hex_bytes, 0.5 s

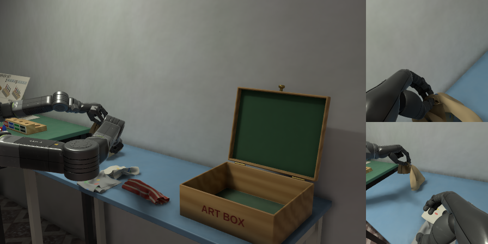R -332 479 1445, -62 73 28, 45 4 89, 48, tips 15 16 124, 24 78 125, 7 78 125, -10 40 66, -21 39 59. L -384 448 1761, 39 88 27, -73 47 -49, 1, tips 17 -41 122, 24 -58 125, 6 -57 125, -10 -43 56, -22 -41 51. Base. Camera 615, 0 25 97, 100 1 0

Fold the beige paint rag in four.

87A8C28137329AD80F7AC80A7E980080081080080080080080080080080080080086A7FC56B7EE82181DFE8800800800800800800800800800800800800800800800800800800
